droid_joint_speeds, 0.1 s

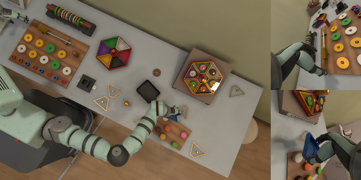R joints 70 112 -78 89 88 -69 80, 446 -681 103, -22 -14 -97, 57 -82 -1, 60, tips 14 3 104, 19 75 105, 5 76 105. L joints 50 93 -25 107 134 -74 -10, 516 326 148, 0 1 -100, -54 84 1, 68, tips 13 1 104, 20 -79 105, 6 -80 105. Torso joints 150. Base. Camera 298 -502 1279, 15 5 -99, 46 -89 2

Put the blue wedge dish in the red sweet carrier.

[0.05, -0.23, 0.04, -0.18, 0.01, -0.20, 0.03, 0.44, 0.000, 0.000, 0.000, 0.000, 0.000, 0.000, 0.000, 0.000, 0.000, 0.19, -0.27, -0.15, -0.30, -0.05, -0.21, -0.01, 0.16, 0.000, 0.000, 0.000, 0.000, 0.000, 0.000, 0.000, 0.000, 0.000, -0.001, -0.028, 0.009, 0.00]
